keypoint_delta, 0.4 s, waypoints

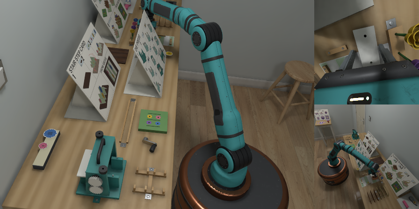R 8 962 1687, -4 97 -22, -98 0 18, 70. Camera 1783, 6 66 75, 100 -9 0

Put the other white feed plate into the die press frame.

R500506499499500500499500500
